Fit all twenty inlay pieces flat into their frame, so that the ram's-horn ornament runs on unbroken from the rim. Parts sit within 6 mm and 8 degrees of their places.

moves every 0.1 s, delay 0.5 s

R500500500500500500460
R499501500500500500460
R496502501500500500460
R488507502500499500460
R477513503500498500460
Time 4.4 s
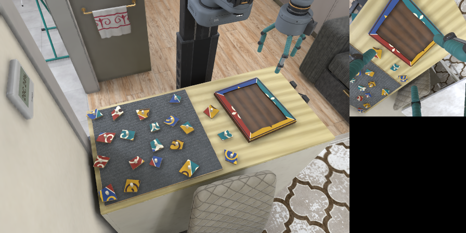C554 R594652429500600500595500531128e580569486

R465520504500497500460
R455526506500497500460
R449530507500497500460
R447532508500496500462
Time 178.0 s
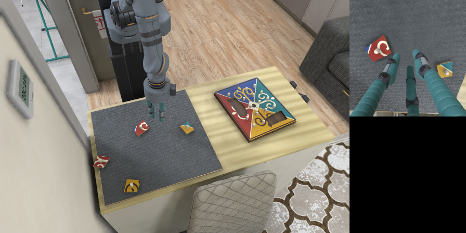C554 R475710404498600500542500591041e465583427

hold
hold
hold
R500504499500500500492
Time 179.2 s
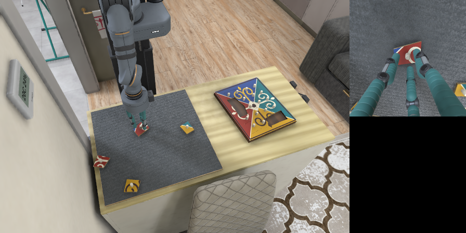C554 R461719399500600501521499598027e457590419

R500500500500500500483
R500500500
hold
hold
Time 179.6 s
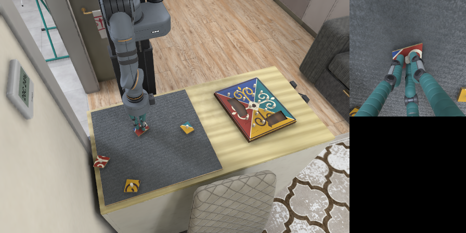C554 R461722399499600500521500598017e457592418

hold
hold
hold
hold
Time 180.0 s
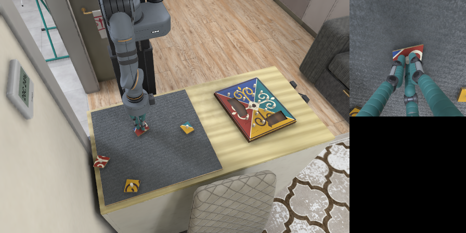C554 R461722399499600500521500598011e457592418

R500497500
R500494500
R501487501
R504481502500502500500
R513477504500506500500
R525478507500511500500
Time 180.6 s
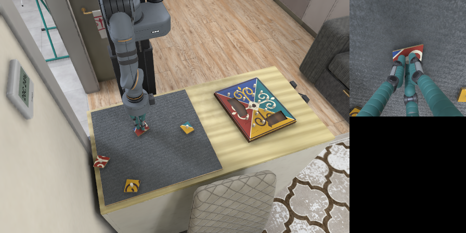C554 R461721399499600500521500598010e457592418

R540482512500518500500
R552488516501524500500
R559494519501527500500
R562498519500529499500
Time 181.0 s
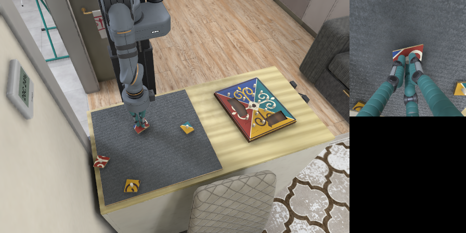C554 R463714400500600500525500597010e458586423

R562500519499529499500
R563500519500530499500
R563500520500530499500
R563501520500530499500
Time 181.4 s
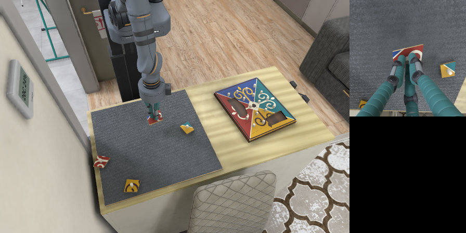C554 R484708407499600500555500584010e473582431

R562500519500529499500
R563500519500529499500
R563500520499530499500
R562501520499530500500
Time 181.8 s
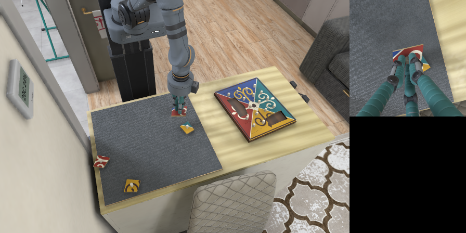C554 R510708415499600500585500552010e493583439

R562504520500529500500
R561507518499528499500
R555512516499525499500
R545515513499521499500
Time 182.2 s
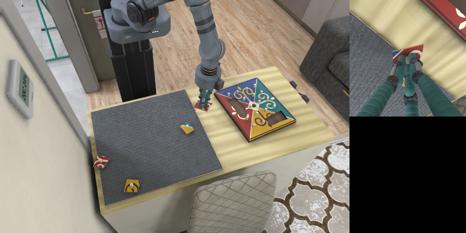C554 R541708425499600500600501505010e511588448

R530515509499515498500
R517513504499509498500
R507509501
R502504499
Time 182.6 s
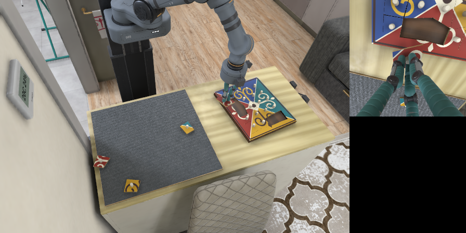C554 R563711432499600500595501470010e527598456

hold
R499500500
hold
hold
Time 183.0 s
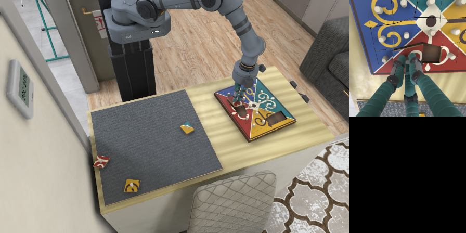C554 R572717434500600499590500456010e533606459

hold
R500502500501500500500
R500503500
R499505499
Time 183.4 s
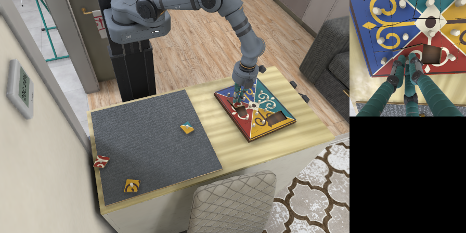C554 R572717434500600499590499456010e533606459

R500505499
R500506500
R500506501
R499504501
hold
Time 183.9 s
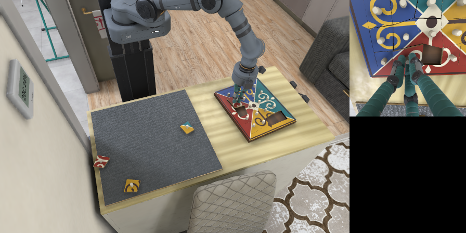C554 R572718434500600500590500456010e533607458

hold
R500501500500500501510
R500501500500500501508
hold
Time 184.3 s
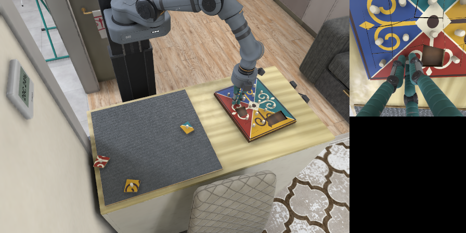C554 R572721434500600500590500456010e534608458

hold
hold
hold
hold
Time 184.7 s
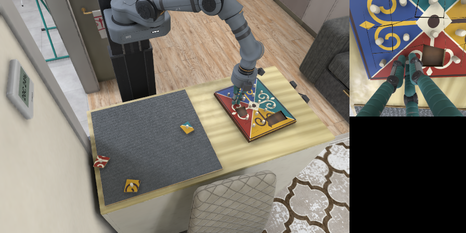C554 R572721435499600500590500456010e534609458

hold
R500499500500500500506
R500498500
R500497500500500500511
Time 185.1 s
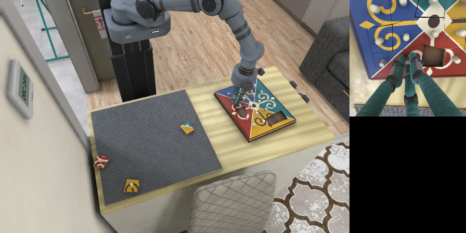C554 R572721435499600500590501456018e534609458

R499492500
R498486499500500500516
R491482495500499500500
R481482490
R466484482500498501500
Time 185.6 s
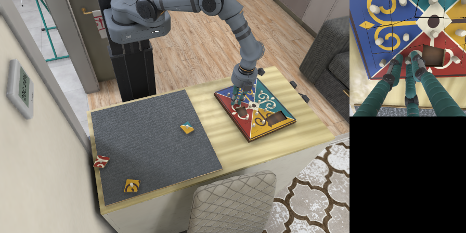C554 R572720435499600500590501456026e534608458

R453488476500498501500
R443493471499498501500
R439497469499497502500
R437499469499497502500
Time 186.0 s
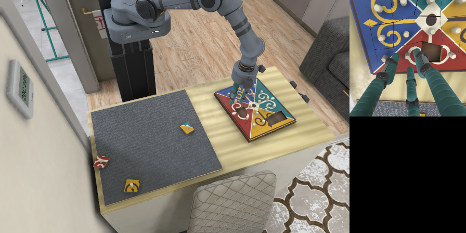C554 R569714433500600500590500457044e530602457

R437500468500497502500
R437501468500497502500
R437501468499497502500
R436500468499498502500
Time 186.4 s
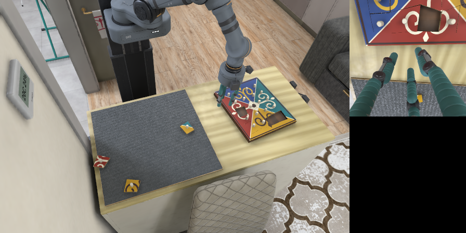C554 R548710422499600498591500460045e516592448

R437499468499497502500
R437500468499497502500
R438500469499497502500
R437500468499497502500
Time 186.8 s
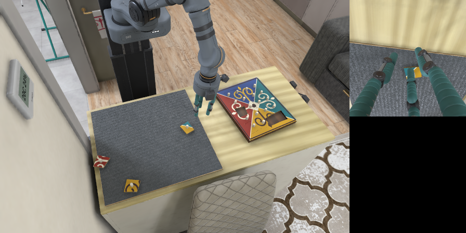C554 R521710409497600498593502464045e500589437

R437500468499497502500
R436500468499498502500
R437500468499498502500
R437501468498497502500
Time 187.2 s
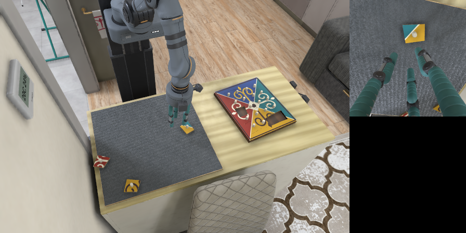C554 R494710395495600496595503468045e482588428

R437503468498497502500
R438505468499497502500
R440506469499497502500
R447507473
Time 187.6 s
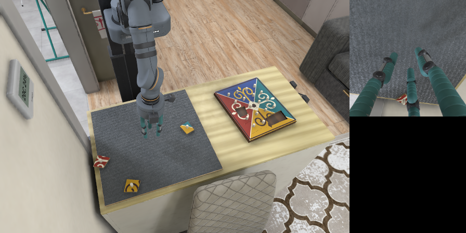C554 R467710381493600495596505472045e463590420

R456507478498498501500
R470505485
R485503491499499501500
R495501496
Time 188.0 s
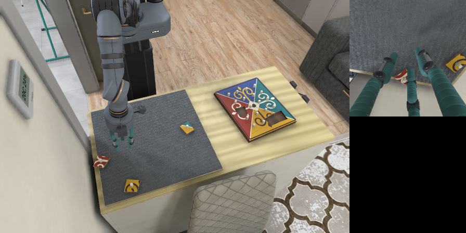C554 R440711368491599494597507476045e446597413

hold
hold
R500504500500500500491
R500509500500500500481
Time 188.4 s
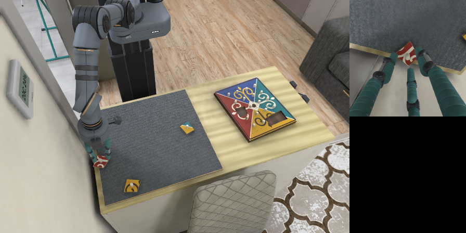C554 R423714359490599492597508479045e436603410

R501513500
R501514499499501500473
R500512500
R499508500
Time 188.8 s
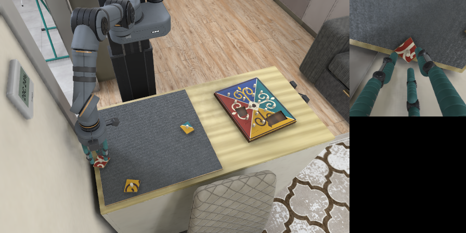C554 R423714359490599492597508479045e436604410

R500504500
hold
hold
R500500500500499500482
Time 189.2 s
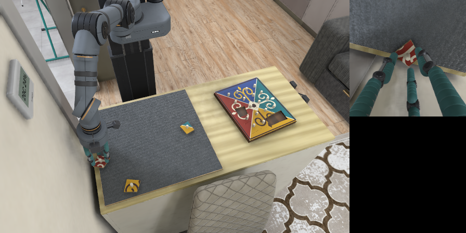C554 R423720359490599491597508478043e436607408

hold
R500500500500500500500
hold
hold
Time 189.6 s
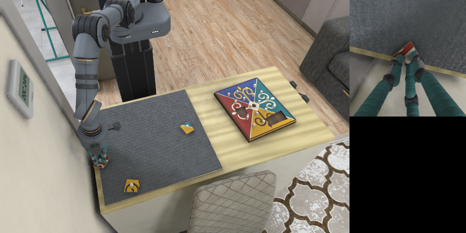C554 R423721359490599491597508478018e436608408

hold
hold
hold
R500497500
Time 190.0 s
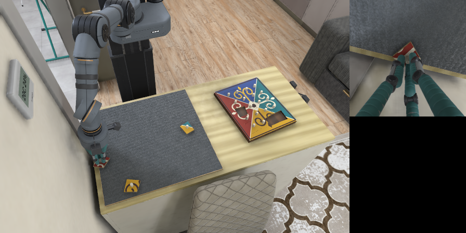C554 R423721359490599491597508479012e436608408

R500494500
R501488501
R504482503
R513477506500499500500
R525478510500497500500
R541482516500496500500
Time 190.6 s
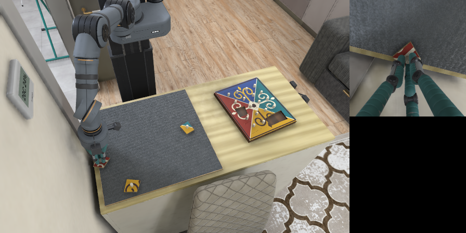C554 R423720358490599491597508479011e436607408

R553488521501495500500
R560494524501494500500
R563498526500493500500
R564500527500493500500
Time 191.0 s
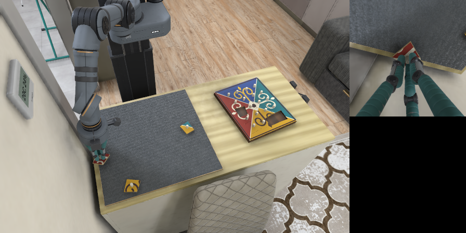C554 R426713360490599490598508480011e440599412

R564500527500493500500
R564500526500494500500
R564500526500494500500
R564501526500493499500
